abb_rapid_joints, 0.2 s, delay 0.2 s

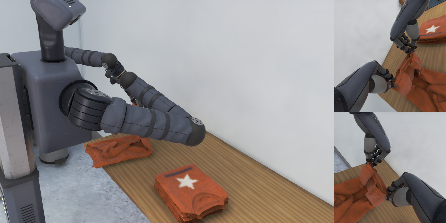R joints 69 23 -74 133 37 -102 75, 412 6 206, 9 2 -100, 94 32 9, 0, tips 13 41 124, 22 52 126, 4 52 126, -13 47 121, -27 49 109. L joints 76 62 -77 134 63 -59 34, 440 132 204, 7 -5 -100, -74 66 -9, 0, tips 15 -42 125, 22 -55 127, 3 -50 125, -13 -47 122, -28 -49 109. Torso joints 682. Base. Camera -233 -948 769, 57 70 -43, 80 -60 6
T_ROB_R: MoveAbsJ [69.3,23.0,-74.3,133.0,37.3,-101.7,75.4], vmax, fine, tool0;
T_ROB_R: g_MoveTo 0.0;
T_ROB_R: Set_thumb [13.4,40.8,124.4];
T_ROB_R: Set_index [21.8,51.6,126.0];
T_ROB_R: Set_middle [3.7,52.1,125.6];
T_ROB_R: Set_ring [-13.0,46.9,121.2];
T_ROB_R: Set_little [-27.2,49.2,109.4];
T_ROB_L: MoveAbsJ [75.5,62.1,-76.6,133.8,62.8,-59.1,34.3], vmax, fine, tool0;
T_ROB_L: g_MoveTo 0.0;
T_ROB_L: Set_thumb [14.9,-42.1,125.3];
T_ROB_L: Set_index [21.9,-55.5,126.8];
T_ROB_L: Set_middle [2.8,-50.3,125.2];
T_ROB_L: Set_ring [-12.7,-47.0,122.0];
T_ROB_L: Set_little [-27.6,-48.5,109.5];
Set_torso [682.0];
Set_base [0.0,0.0,0.0];

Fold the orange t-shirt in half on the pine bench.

T_ROB_R: MoveAbsJ [69.4,23.0,-74.1,132.3,37.4,-101.2,74.9], vmax, fine, tool0;
T_ROB_R: Set_thumb [19.0,73.4,107.9];
T_ROB_R: Set_index [19.6,32.7,116.7];
T_ROB_R: Set_middle [4.7,42.9,120.8];
T_ROB_R: Set_ring [-13.0,47.2,121.6];
T_ROB_R: Set_little [-27.1,49.7,109.4];
T_ROB_L: MoveAbsJ [75.7,61.8,-76.5,133.0,63.3,-59.0,33.7], vmax, fine, tool0;
T_ROB_L: Set_thumb [19.5,-78.1,107.1];
T_ROB_L: Set_index [19.2,-32.9,116.5];
T_ROB_L: Set_middle [4.4,-41.0,120.0];
T_ROB_L: Set_ring [-12.7,-47.3,122.0];
T_ROB_L: Set_little [-27.5,-48.5,109.5];
Set_base [-3.3,0.0,0.0];
